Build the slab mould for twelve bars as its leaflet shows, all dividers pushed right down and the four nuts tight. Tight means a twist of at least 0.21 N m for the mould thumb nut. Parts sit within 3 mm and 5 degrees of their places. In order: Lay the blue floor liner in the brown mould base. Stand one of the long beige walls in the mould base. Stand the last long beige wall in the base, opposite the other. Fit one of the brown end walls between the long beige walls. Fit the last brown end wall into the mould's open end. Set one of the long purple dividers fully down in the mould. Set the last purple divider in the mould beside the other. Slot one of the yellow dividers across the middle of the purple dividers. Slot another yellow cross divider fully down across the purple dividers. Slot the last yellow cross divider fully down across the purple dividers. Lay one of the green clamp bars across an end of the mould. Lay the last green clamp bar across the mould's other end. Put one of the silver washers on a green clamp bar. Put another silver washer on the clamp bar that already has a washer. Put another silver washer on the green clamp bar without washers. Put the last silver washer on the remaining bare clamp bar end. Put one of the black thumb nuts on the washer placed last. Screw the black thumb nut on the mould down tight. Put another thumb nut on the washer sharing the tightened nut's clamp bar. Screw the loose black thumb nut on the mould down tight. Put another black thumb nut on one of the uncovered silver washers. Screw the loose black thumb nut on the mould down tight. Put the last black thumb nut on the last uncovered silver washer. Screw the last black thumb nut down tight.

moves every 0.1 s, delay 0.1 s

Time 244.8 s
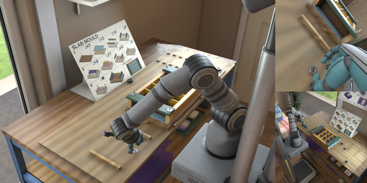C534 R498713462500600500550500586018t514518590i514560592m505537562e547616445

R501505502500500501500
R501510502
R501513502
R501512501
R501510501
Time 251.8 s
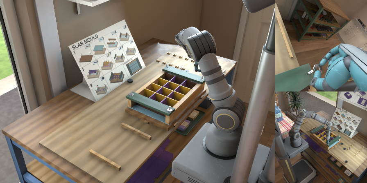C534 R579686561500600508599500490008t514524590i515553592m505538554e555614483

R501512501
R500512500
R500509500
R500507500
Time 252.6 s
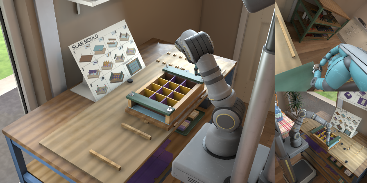C534 R580691561501599511599500489008t514524590i515553592m505538554e553615484

hold
R500501500
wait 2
R500503500
R500507500
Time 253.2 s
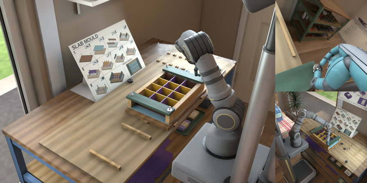C534 R580692561501599511599500489008t514524590i515553592m505538554e553615484

R500509500
R500509501
R500506501
R500504501
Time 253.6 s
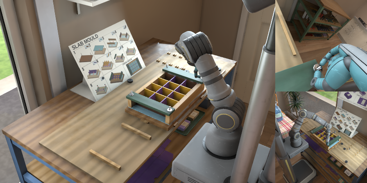C534 R580695561501599511599500489008t514524590i515553592m505538554e552616485

R500502500
hold
hold
Rt500502500i501496498
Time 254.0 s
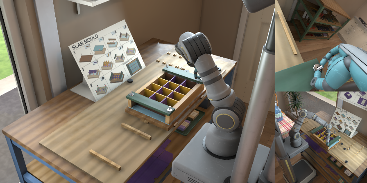C534 R580696561501599511599500489008t514524590i515553592m505538554e551616485

Rt500501500i500499499
Rt500499500i500501500
Rt500499499i500502500
Rt500498500i500503500
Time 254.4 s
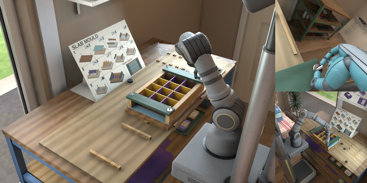C534 R580696561501599511599500489009t514524591i515553591m505538554e551616485

Rt499494500i499507500m500499503
Ri499507500m500499505
Rm500500505
Rt500499500m500500505
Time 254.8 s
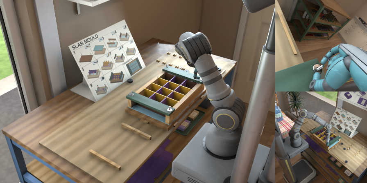C534 R580696561501599511599500489016t514519591i514559591m505537557e551616485

hold
hold
hold
R500499501m500500501
R500494500
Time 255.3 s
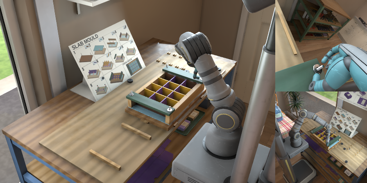C534 R580696561501599511599500489018t514518590i514561591m505537562e551616485

R500487500
R500477500
R500470500
R500471500
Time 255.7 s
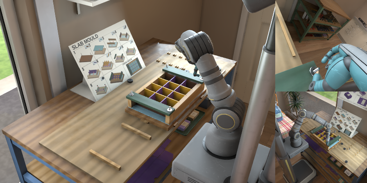C534 R580690561501599511599500489018t514518590i514561591m505537562e554614483

R500476501
R500486501
R500493501
hold
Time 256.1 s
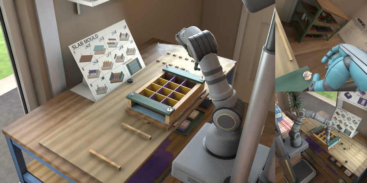C534 R580683561501599511599500489018t514518590i514561591m505537562e555613482

hold
hold
B499497500
B495487500
B490472500
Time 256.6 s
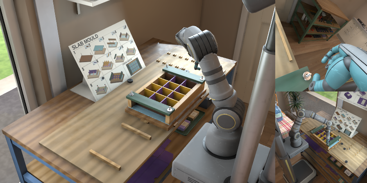C534 R581683562502599512599500489018t514518590i514561591m505537562e557613483

B486458500
B482448500
B480443500
B480442500
